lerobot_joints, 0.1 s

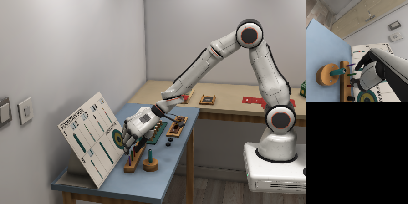R joints 6 16 121 -75 -26 33, 673 21 78, 40 -20 -90, 63 77 11, 20, tips 22 38 177, 22 96 178, 9 62 105, -14 57 94, -30 56 85. Torso joints 466. Base. Camera 358 1523 863, 13 -93 -35, -99 -13 -3
{"j1.pos": 5.8, "j2.pos": 16.5, "j3.pos": 121.3, "j4.pos": -75.3, "j5.pos": -25.8, "j6.pos": 33.1, "grip.pos": 15, "thumb_x.pos": 21.7, "thumb_y.pos": 37.5, "thumb_z.pos": 177.0, "index_x.pos": 22.0, "index_y.pos": 95.8, "index_z.pos": 178.0, "middle_x.pos": 8.8, "middle_y.pos": 61.6, "middle_z.pos": 105.3, "ring_x.pos": -14.3, "ring_y.pos": 57.0, "ring_z.pos": 93.8, "little_x.pos": -30.0, "little_y.pos": 55.8, "little_z.pos": 84.9, "t1.pos": 466.5, "forward.pos": 0.0, "left.pos": 0.0, "turn_left.pos": 0.0}

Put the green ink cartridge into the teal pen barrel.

{"j1.pos": 5.6, "j2.pos": 16.3, "j3.pos": 121.3, "j4.pos": -75.6, "j5.pos": -25.6, "j6.pos": 33.5, "grip.pos": 9, "thumb_x.pos": 21.7, "thumb_y.pos": 43.5, "thumb_z.pos": 177.0, "index_x.pos": 21.9, "index_y.pos": 92.6, "index_z.pos": 177.9, "middle_x.pos": 8.6, "middle_y.pos": 62.4, "middle_z.pos": 105.1, "ring_x.pos": -13.9, "ring_y.pos": 56.9, "ring_z.pos": 93.8, "little_x.pos": -29.9, "little_y.pos": 55.8, "little_z.pos": 84.6, "t1.pos": 466.5, "forward.pos": 0.0, "left.pos": -0.1, "turn_left.pos": 0.0}
